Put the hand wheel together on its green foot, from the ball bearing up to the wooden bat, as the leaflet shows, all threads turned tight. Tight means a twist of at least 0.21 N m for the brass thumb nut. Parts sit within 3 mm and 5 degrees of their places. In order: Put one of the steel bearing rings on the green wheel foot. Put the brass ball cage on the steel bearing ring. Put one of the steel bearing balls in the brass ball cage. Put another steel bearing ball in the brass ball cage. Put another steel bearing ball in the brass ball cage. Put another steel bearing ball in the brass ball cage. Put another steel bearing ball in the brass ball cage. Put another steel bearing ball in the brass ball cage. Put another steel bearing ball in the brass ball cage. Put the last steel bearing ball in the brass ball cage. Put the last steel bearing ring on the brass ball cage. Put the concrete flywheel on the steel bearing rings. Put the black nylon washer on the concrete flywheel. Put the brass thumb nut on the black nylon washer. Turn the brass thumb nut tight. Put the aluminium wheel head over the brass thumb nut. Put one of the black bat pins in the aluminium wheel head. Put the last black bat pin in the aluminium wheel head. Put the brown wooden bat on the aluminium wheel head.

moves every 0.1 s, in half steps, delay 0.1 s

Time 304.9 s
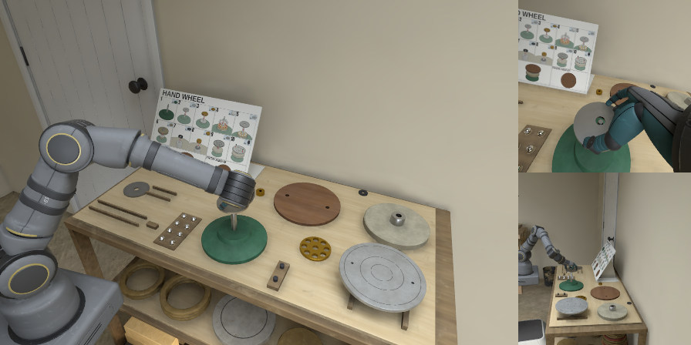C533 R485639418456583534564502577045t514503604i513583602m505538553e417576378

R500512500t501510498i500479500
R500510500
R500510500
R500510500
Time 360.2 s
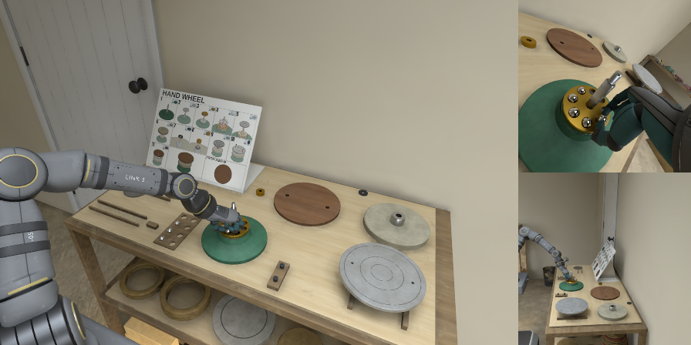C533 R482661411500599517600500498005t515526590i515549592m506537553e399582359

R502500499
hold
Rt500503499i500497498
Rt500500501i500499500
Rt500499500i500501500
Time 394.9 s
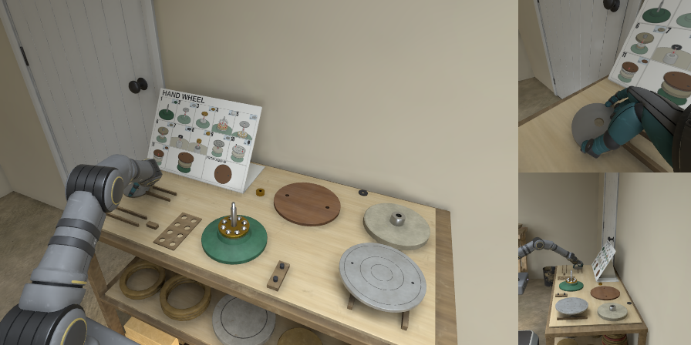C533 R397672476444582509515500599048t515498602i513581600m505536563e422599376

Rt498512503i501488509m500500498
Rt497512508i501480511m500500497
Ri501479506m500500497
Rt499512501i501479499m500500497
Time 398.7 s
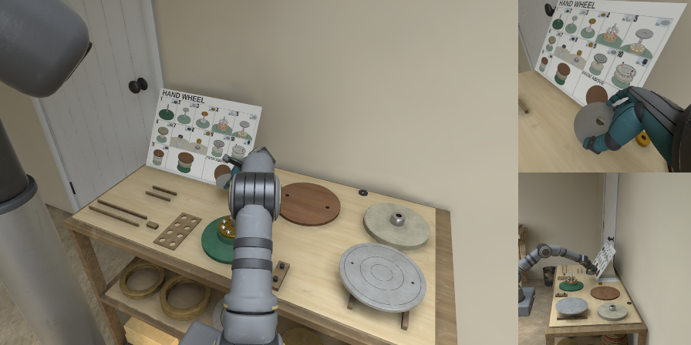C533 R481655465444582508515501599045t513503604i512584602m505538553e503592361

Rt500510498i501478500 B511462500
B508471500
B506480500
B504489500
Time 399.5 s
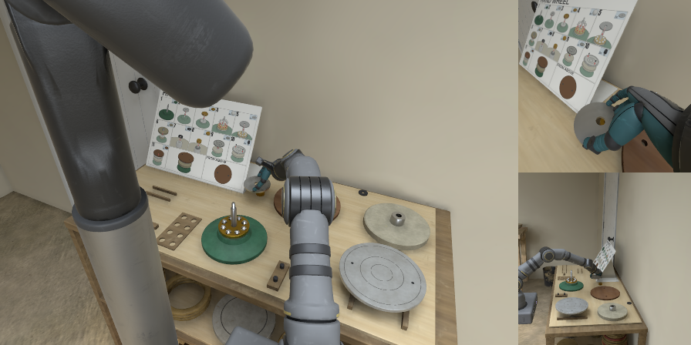C533 R501655462444582508515501599045t513503604i512584602m505538553e523592358

R501496498
R497486484500498500500
R493474469500494500500
R488456445500492500500
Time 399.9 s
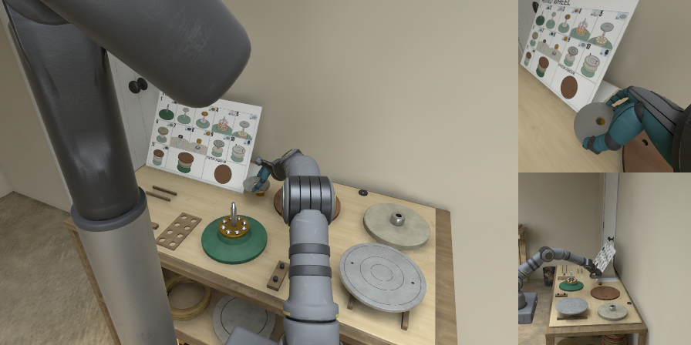C533 R500654461444582508514501599045t513503604i512584602m505538553e523591358

R483442430500488500500
R479432416500486500500
R477428411500484500500
R476426405500484500500
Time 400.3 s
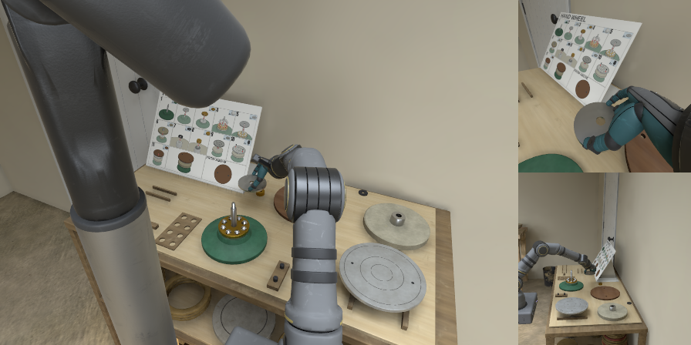C533 R497644449443582504508500600045t514503604i512584602m505538553e524581349

R475428403501484502500
R474442399499484502500
R473458397498484501500
R475482401498484501500
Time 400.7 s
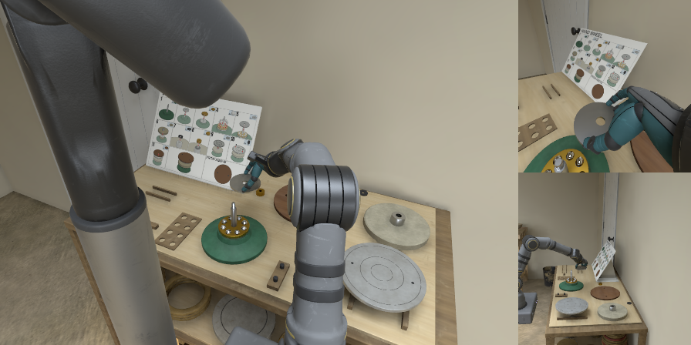C533 R492633432442582500499499600046t514502604i512584602m505538553e523571334

R478498413500486500500
R484512434500488500500
R488514452
R494510473498494501500
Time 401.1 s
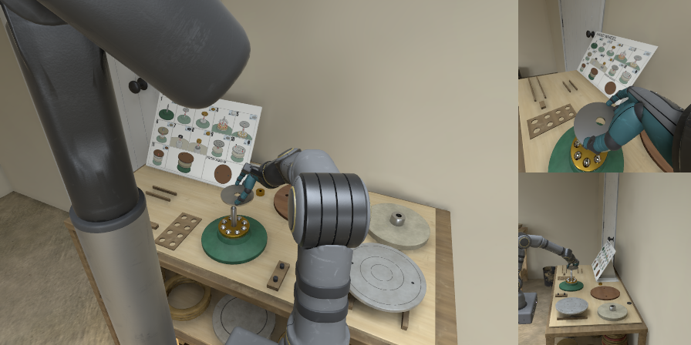C533 R488633417443582496491499600046t514502604i512584602m505538553e523566322

hold
hold
hold
hold
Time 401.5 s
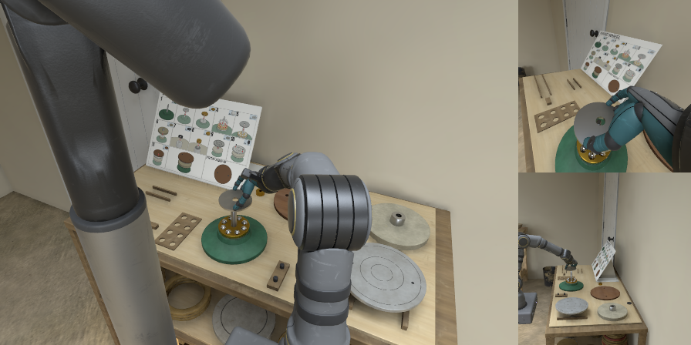C533 R487634415443582494489500599046t514502604i512584602m505538553e522566320

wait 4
R502500501
R499502504499500498500
R498504507
R494506508
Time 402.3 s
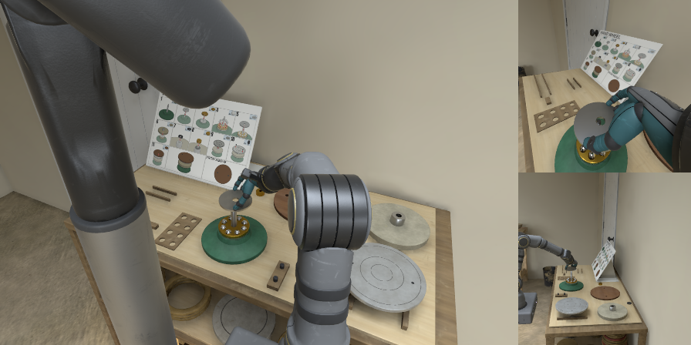C533 R487635415443582493489500599046t514502604i512584602m505538553e522566321

R495506510498500499500
R495506510
R498508507
R499508504
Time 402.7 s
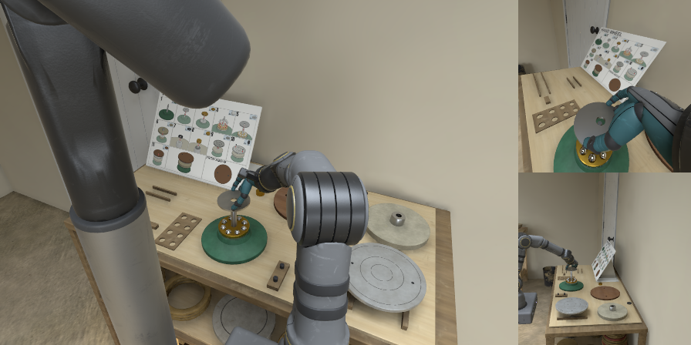C533 R486636417444582492489502599046t514502604i512584602m505538553e522566323

R501510502
R502512501
R502512499
R502512499
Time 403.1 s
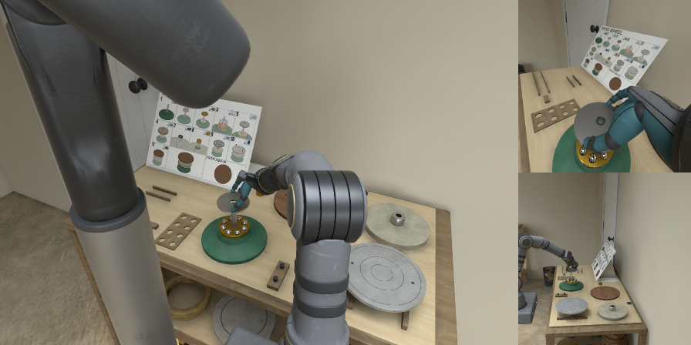C533 R486638418444582492489502599046t514502604i512584602m505538553e522567325

R502510499
R502510499
R502510499
R502512499
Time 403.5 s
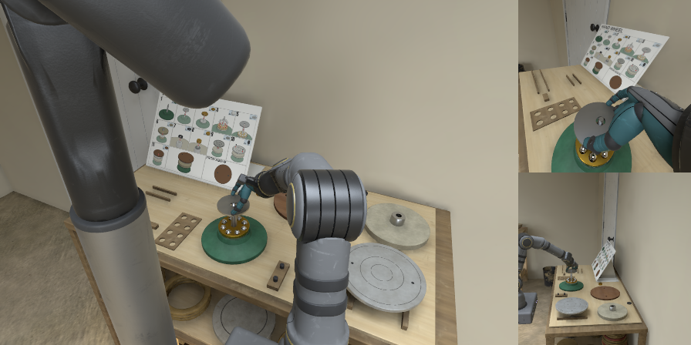C533 R486640417444583492489502599046t514502604i512584602m505538553e522567326

R502512501
R502512501
R502510499
R502510499
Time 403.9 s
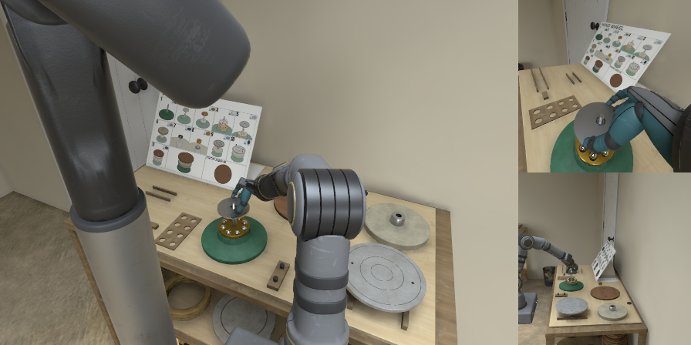C533 R486643418444582492489502599046t514502604i512584602m505538553e523568327

R502510499
R502510499
R502510499
hold
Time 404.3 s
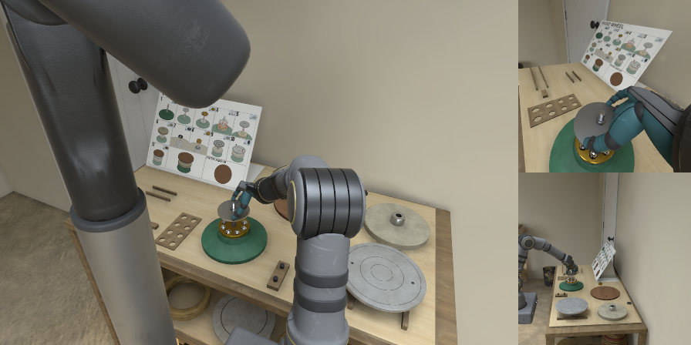C533 R486645418444583492489502599046t514502604i512584602m505538553e523568328

hold
hold
R502500499
R502514499
R502530499
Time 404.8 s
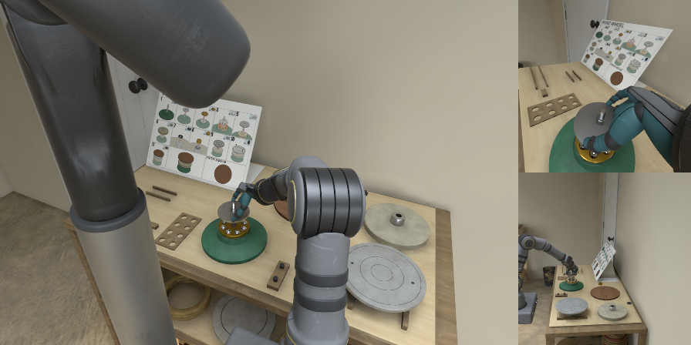C533 R486646418444582492489502599046t514502604i512584602m505538553e523568328

R502542499
R504546499
R504538499
R502528499
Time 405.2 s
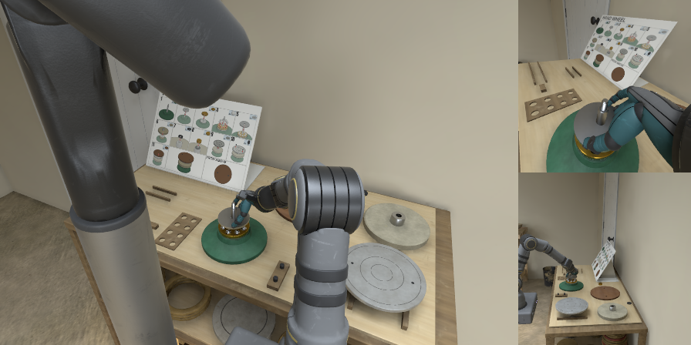C533 R486652417444583492489502599046t514502604i512584602m505538553e524570332

hold
hold
hold
hold
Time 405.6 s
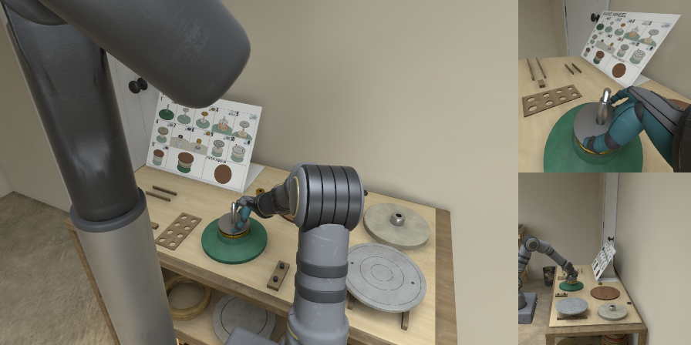C533 R486656417444583492489502599045t514503604i512584602m505538553e524571334

hold
R502500499t499505499i501489501
Rt500499500i500500499
Rt501499501i500501501
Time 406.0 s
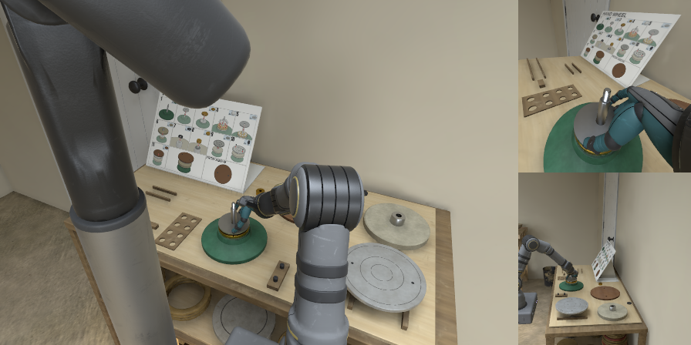C533 R486656417444583492489502599046t514502604i512584602m505538553e524571334

Rt501498501i500502502
Rt501497501i500503502
Rt500498501i500503501
Rt499491499i500507499m500499503
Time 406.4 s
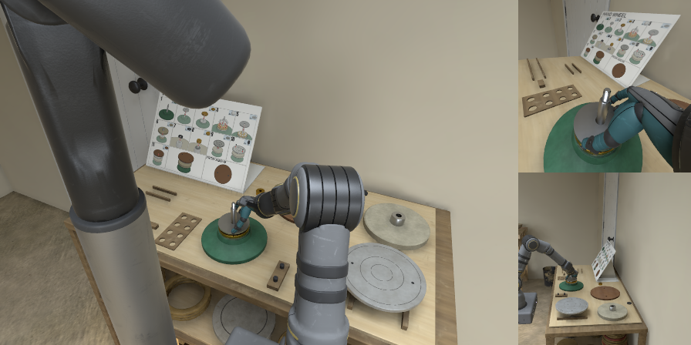C533 R486656417444582492489502599049t515500605i513586604m505538553e524571334

Rt498489498m500499506
Ri500503499m500499506
Rt499496499i500499500m500500505
Ri500497501m500500504
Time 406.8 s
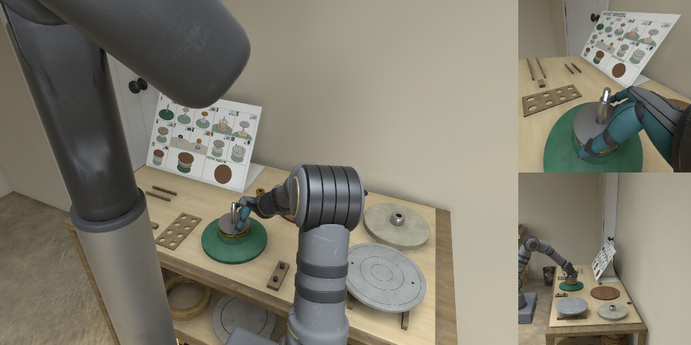C533 R486656417444583492489502599061t513490603i513592602m505536558e524571334

hold
hold
Ri500498501
hold
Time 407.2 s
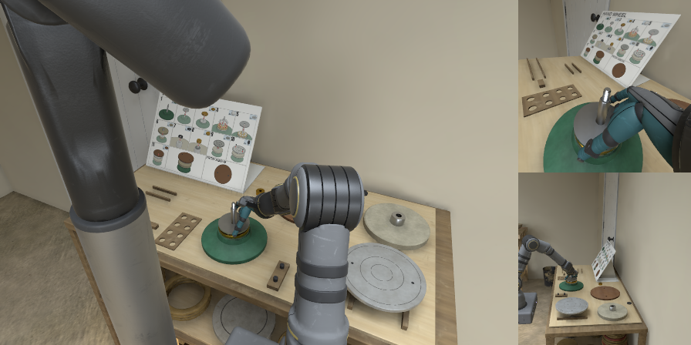C533 R486656417444583492489502599061t513489603i513590603m505536562e524571334

hold
Ri500498501
hold
Ri500498501
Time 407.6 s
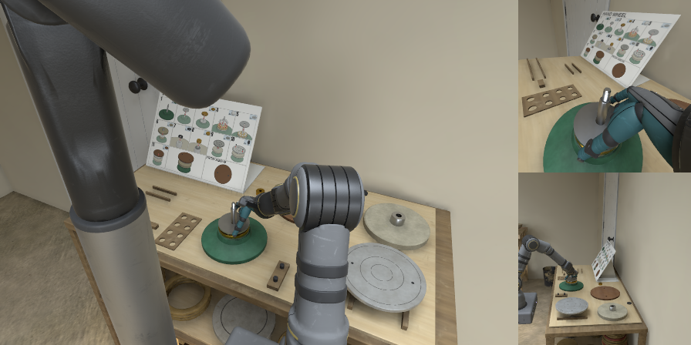C533 R486656417444583492489502599061t513489603i513590604m505536562e524571334

hold
Ri500498501
hold
hold
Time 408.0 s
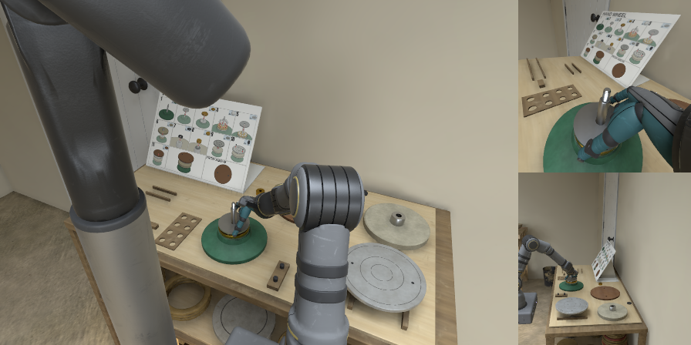C533 R486656417444583492489502599061t513489603i513589604m505536562e524571334

hold
hold
Ri499497501
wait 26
R504490501
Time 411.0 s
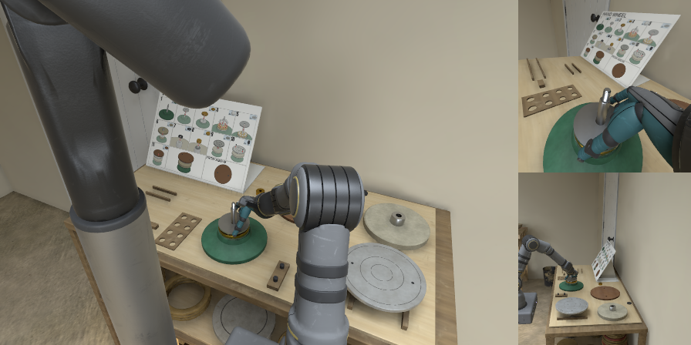C533 R486656417444583493489502599061t513489603i513589604m505536562e524571334

R511472501500502500500
R534464502501506504500
R570474504503512510500i500501500
R604488506505518515500i501502499
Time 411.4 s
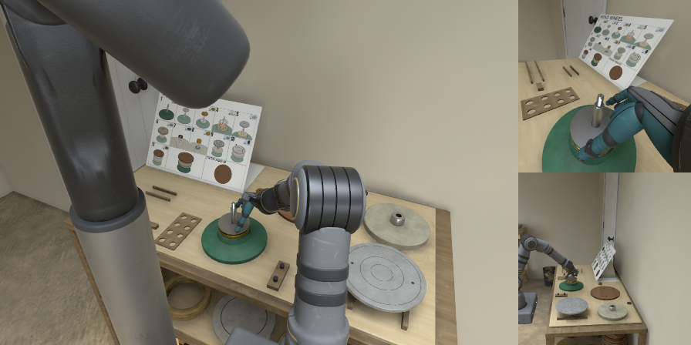C533 R489652418443582494491501600059t513489603i512587605m505536562e524570332

R626498508506520519500
R633500510506522521500i500502499
R634502510506522521500
R634502510506524519500
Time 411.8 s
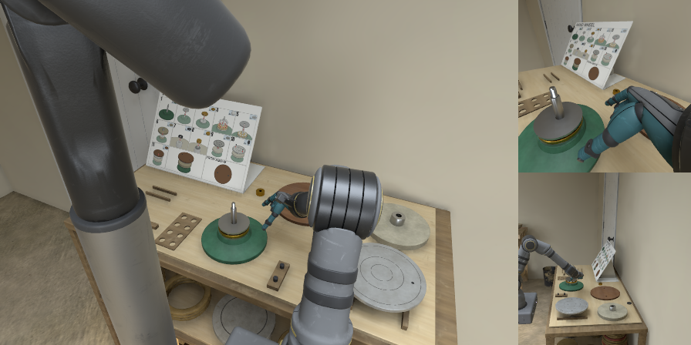C533 R510651419434575504503497600059t513489603i513585605m505536562e530570331

R634502510506522519500
R634502510506522519500e540522523
R634502508506522521500
R632502508508524520500
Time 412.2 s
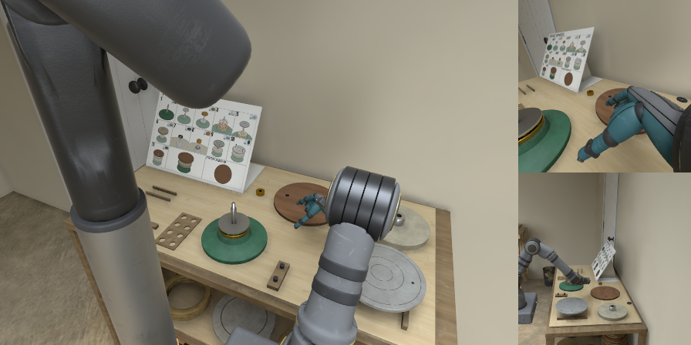C533 R533651421427566516517495598059t513489603i513585605m505536562e537573334

R632502508508524520500
R632502508506524519500
R632502508506522519500
R632502508506522519500
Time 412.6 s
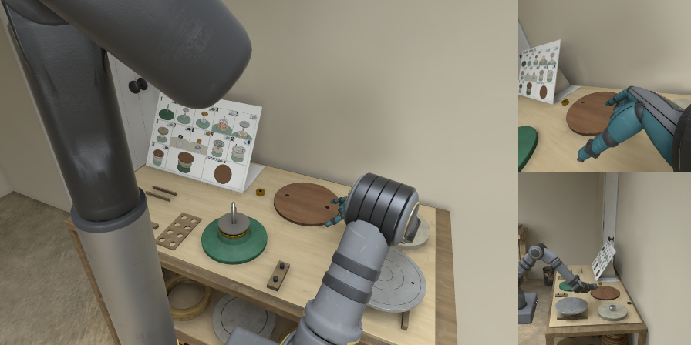C533 R556651423423556529532494595059t513489603i513585605m505536562e546578338

R632502508508522520500
R632502508506524521500
R630502509506524521500
R630502509506524519500
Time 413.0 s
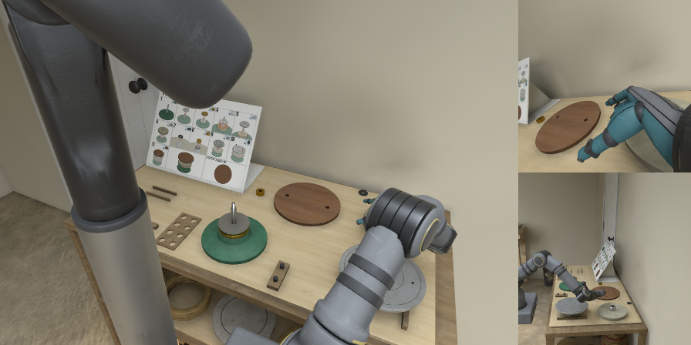C533 R580651425421545542545495589059t513489603i513585605m505536562e557587340

R629504507508524519500
R621502507508522519500
R611502508507520517500
R590500508504518513500
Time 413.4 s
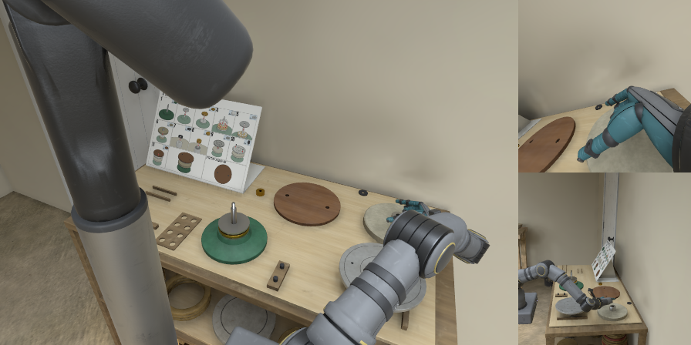C533 R602652427423534554556498583059t513489603i513585605m505536562e567599341

R569502507503514510500
R545500503502510508500
R523500501
hold
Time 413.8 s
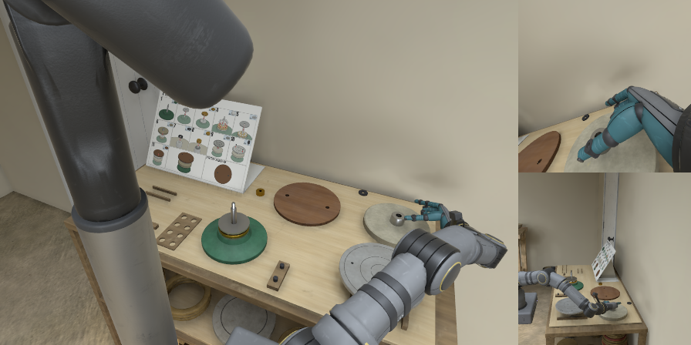C533 R614652428425528560562500578059t513489603i513585605m505536562e572609341

hold
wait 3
R499500502
hold
hold
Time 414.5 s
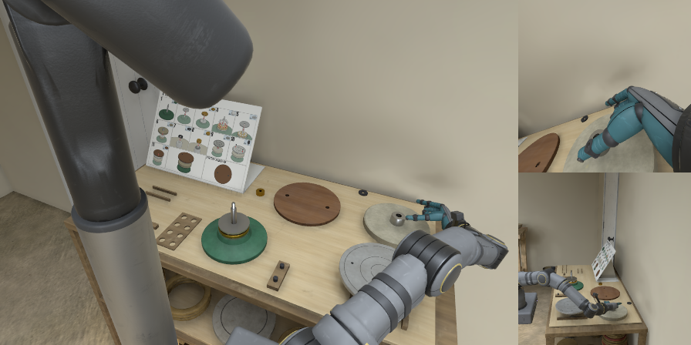C533 R614652428425528560563500578059t513489603i513585605m505536562e573609341

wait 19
R488514508t500509501i500496500
R478528517t500514501i500491500
R469546522t500506502i500496501
R471556521t500506501i500496500m500500499
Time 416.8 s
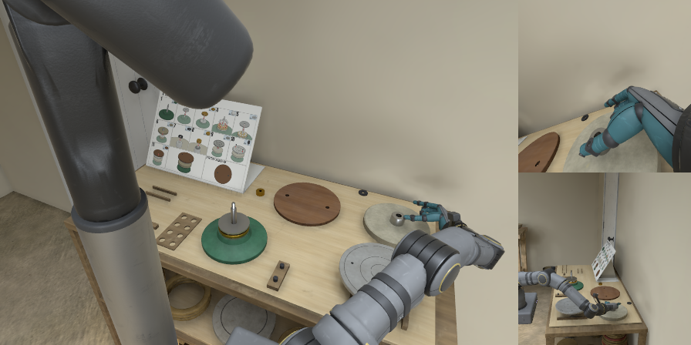C533 R612654429425528560563500578048t513497604i513580606m505536562e572610341

R479556515t500503500i500502499m500500501
R488548508t500501499i500500499
R493532504t500500499i500500499m500500501
R493516504t500502500i500497500
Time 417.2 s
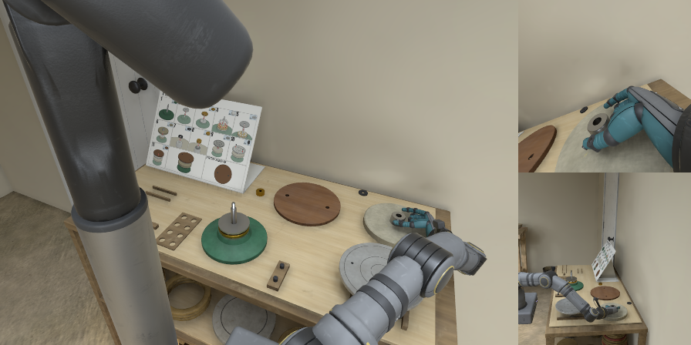C533 R608663432425528560563500578042t513502605i513578606m505536563e573614343

R492506507t500501500i500498500e495504510
R492502507t500506500i500494500m500500499
R493500506t499500500i500499500
R492500507t500502500i500498500
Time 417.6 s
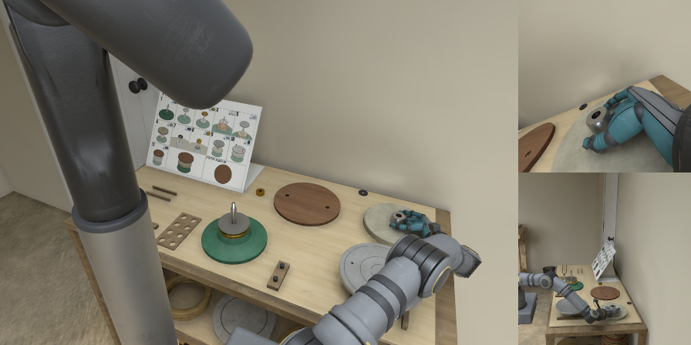C533 R607666433425528560563500578039t513504605i513575606m505536562e572615344

Rt500508500i500492500m500500499
Rt501514499i501486499m500500497
Rt500498500i500503500m500500502
hold
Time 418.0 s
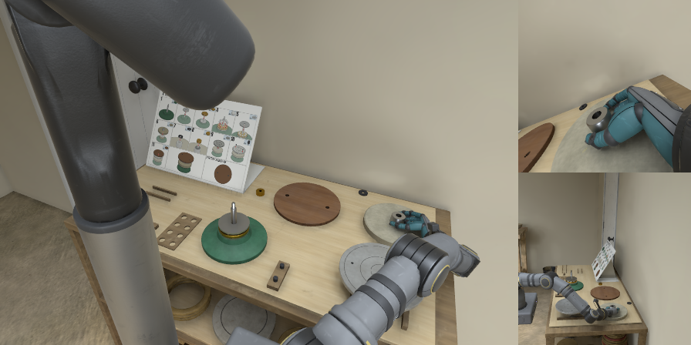C533 R607666433425528561563500578027t513511605i513566605m505537559e572615345

Rt499491500m500499504
Rt500496500m500500504
Rt500501500i500499500
Rt500503500i500497500m500501502
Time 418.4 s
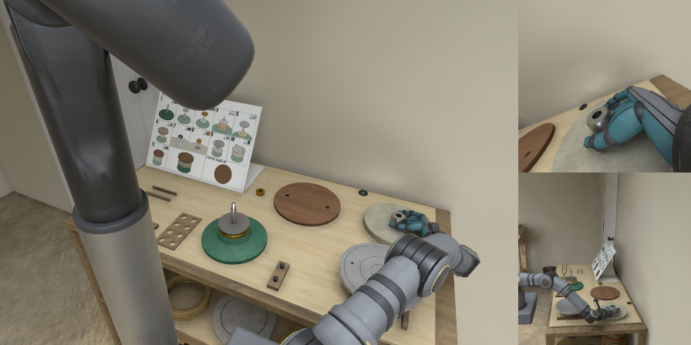C533 R607666433426528561563500577037t513505605i513573606m506536561e572615345

hold
Rt500503500i500497500
Ri500496500
Rt500502500
Rt500503500i500496500
Ri500495500
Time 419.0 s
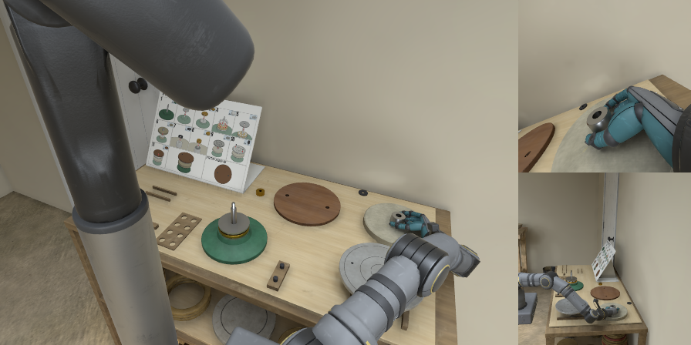C533 R607666433426528561563500577031t513509605i513568606m506536560e572615345

Rt500503500i500495500
Rt500503500i500494500
Rt500504500i500494500
Rt500504500i500493500
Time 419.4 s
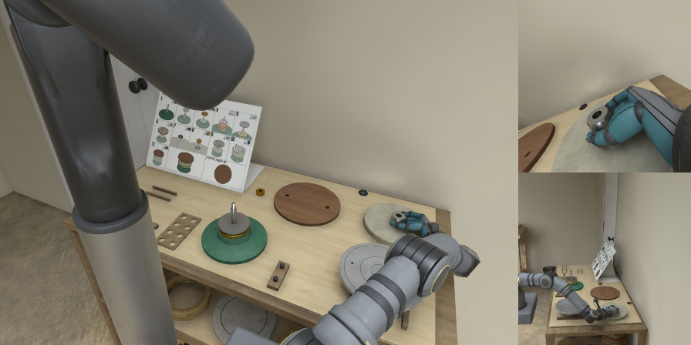C533 R607666433426528561563500577025t513512605i513562606m506536560e572615345

Rt500501499i500497499
Rt500511498i501488497m500500501
Rt501522495i503478493m500500499
Rt502530492i504471489m500500498
Ri504473489m500500498
R496496501t502531491i503473489m500500498
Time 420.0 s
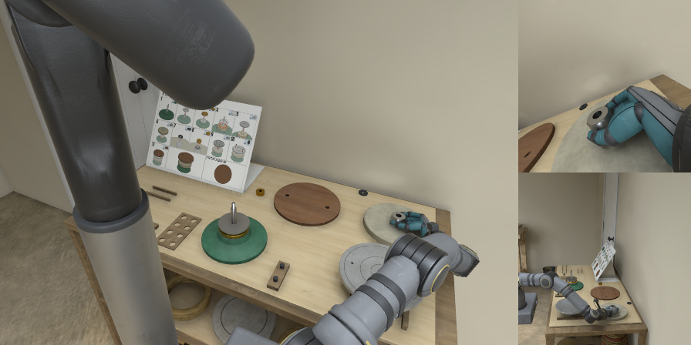C533 R607666434425528561563500578020t513514604i514557605m506537558e572615345

R496494501m500500498
R496492501502500499500t502530491m500500498
R498492501
R498492501t504529491m500500498
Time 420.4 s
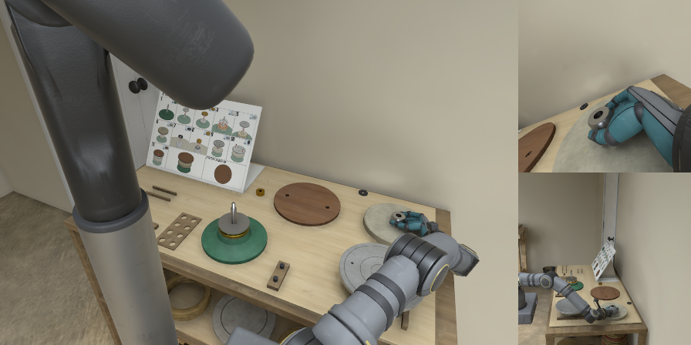C533 R606666434425528560563500578019t512515604i513557605m506538555e571615345

R498492501
hold
R500492500
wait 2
Rt507536487i506467484
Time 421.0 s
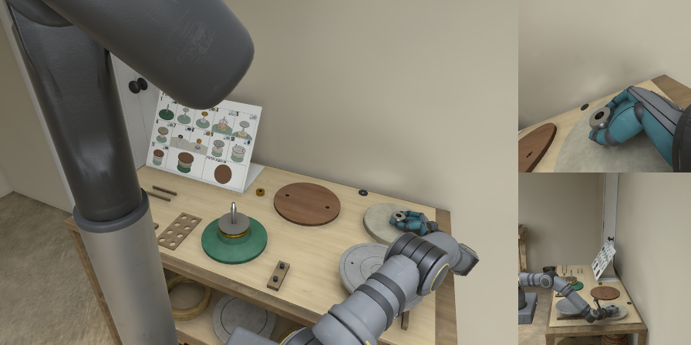C533 R606665434425528560563500578019t511516604i513556605m506538553e571615345

Rt507537485i506466482
R500492500
R500488500t507537485
R499486498
R499484498
R499482498
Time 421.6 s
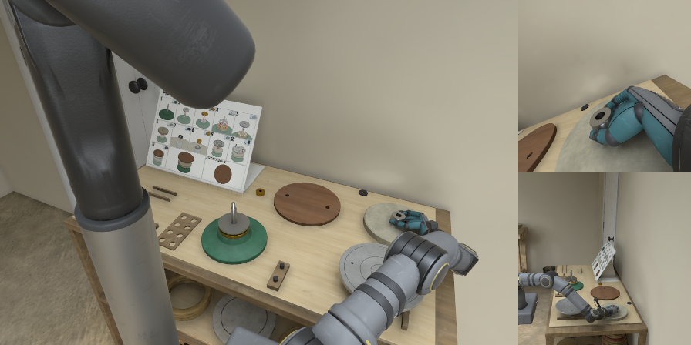C533 R606665434425527560563500578018t510517604i513557605m506538552e571614345

R501482498
R501482498
R501484498t510537485i506466482
R499482498
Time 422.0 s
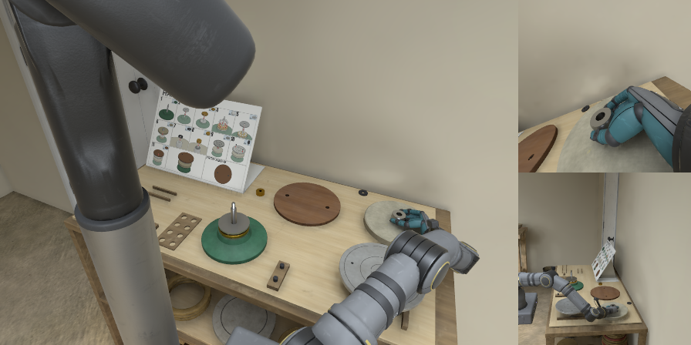C533 R606663434425527561563500578018t509516604i513557605m506538552e571613345

R501478496
hold
hold
hold
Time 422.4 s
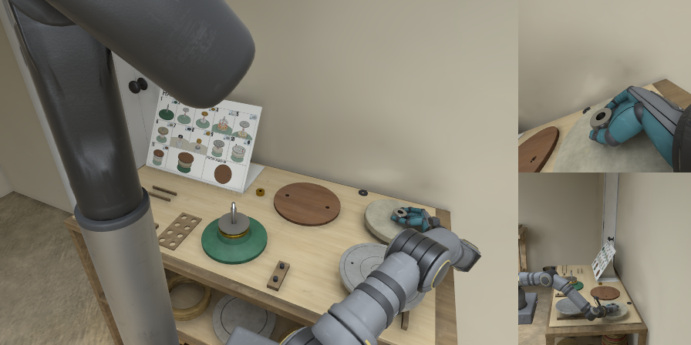C533 R606661434425527561563500578018t511516604i512556605m506538552e571612344

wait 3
R499490496
R498488494
hold
Rt510537484i507466483
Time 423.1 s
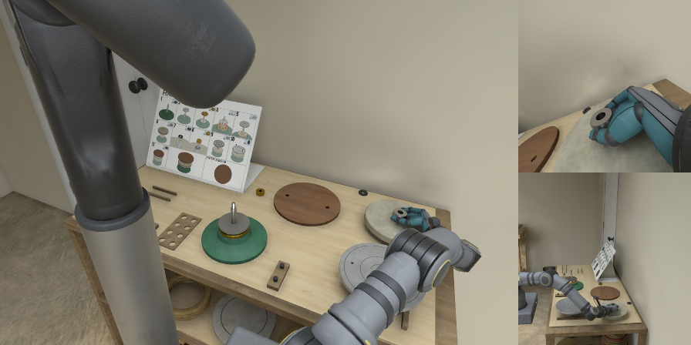C533 R606661434425527561563500578018t511516604i512556605m506538552e571612344

hold
hold
R499484498
R497474497
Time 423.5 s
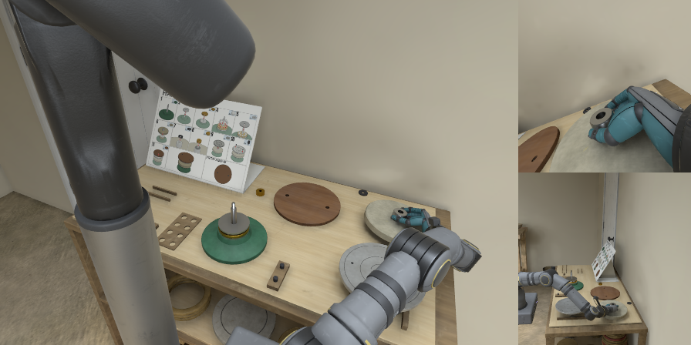C533 R606661434425527561563500578018t513517604i512557605m506538552e571611344

R493458496499498498500
R484450494499496498500
R462448493500492500500
R438454489498488501500t503536485i507465481
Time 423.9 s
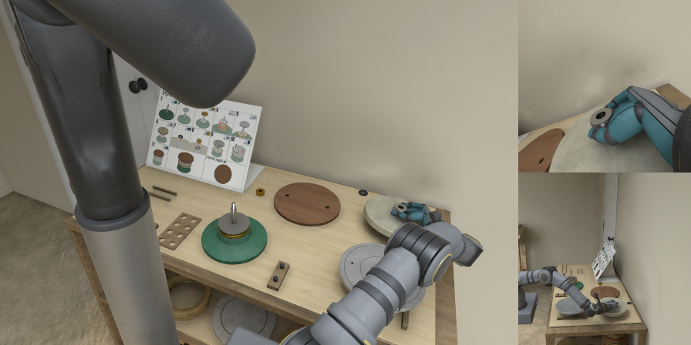C533 R605656434425528560562500578018t513517604i512557605m506538552e570608344

R412456487498484501500
R397454483499480498500
R386450482500478500500
R381448479500476500500
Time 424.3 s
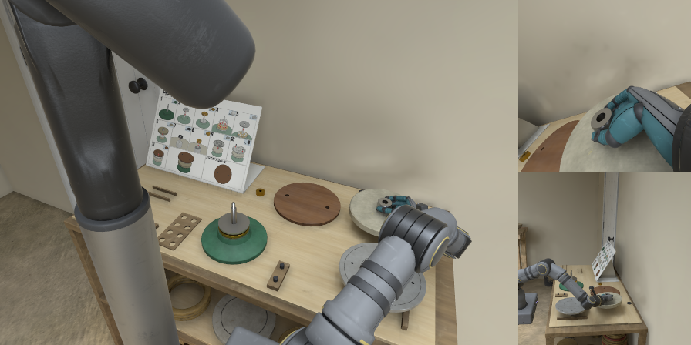C533 R589649432419528552554500584018t507516604i513556605m505539552e565597342

R377448480500474500500
R377448480500474500500e446442487
R377448480499474498500
R377448480499476498500
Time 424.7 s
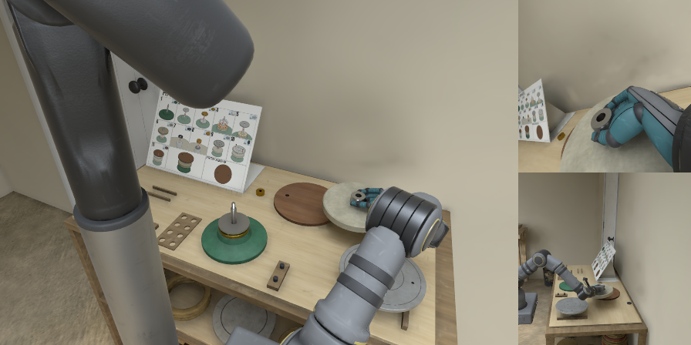C533 R568641428413527540542500591018t507516604i513556605m505539552e556586340

R377448480500476500500
R377450480500476500500
R377450480498474501500
R377452480499474498500
